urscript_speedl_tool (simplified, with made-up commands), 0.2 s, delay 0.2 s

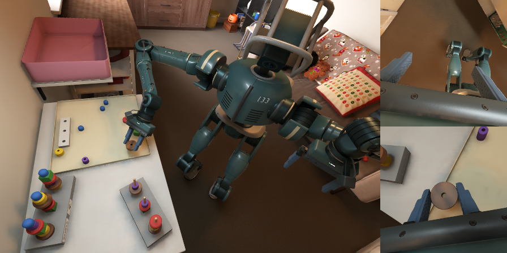R -135 697 452, -35 77 -54, -84 0 54, 45. L 438 458 245, 0 100 0, -81 0 58, 110. Base. Camera 778, 13 76 64, 98 -17 0

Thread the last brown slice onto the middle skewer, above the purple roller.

right: speedl(in_tool([0.109, -0.190, -0.010, -0.14, 0.02, 0.22]), a=5)
right: rq_move(172)
left: speedl(in_tool([0.000, 0.000, 0.000, 0.00, 0.00, 0.00]), a=5)
left: rq_move(0)
set_base([0.000, 0.000, 0.00])
